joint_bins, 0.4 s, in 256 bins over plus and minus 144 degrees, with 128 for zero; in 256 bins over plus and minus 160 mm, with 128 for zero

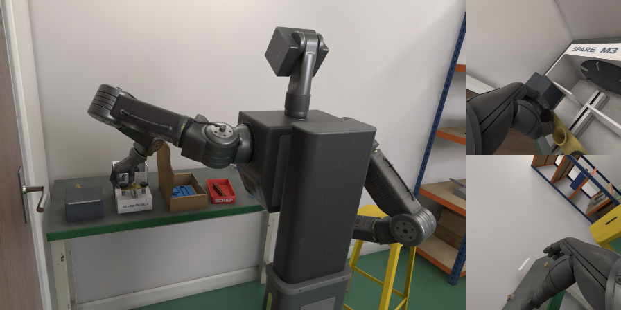R joints -56 16 -7 128 64 43 35, 289 -262 89, 96 28 5, 28 -96 4, 81, tips 13 -10 103, 18 89 104, 3 90 105, -11 90 102, -24 88 86. L joints 116 54 -144 107 64 -78 134, 485 398 100, 0 1 -100, -21 -98 -1, 21, tips 13 -22 104, 20 -56 106, 5 -56 105, -8 -34 55, -18 -33 50. Torso joints 718. Base. Camera -691 529 653, 85 -40 -34, -40 -91 8

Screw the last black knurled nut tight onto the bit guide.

128 128 128 128 128 128 128 255 128 128 128 128 128 128 128 128 128 128 128 128 128 128 128 122 147 139 133 114 147 84 6 129 120 125 128 133 127 128 133 126 128 128 125 129 128 125 129 128 128 128
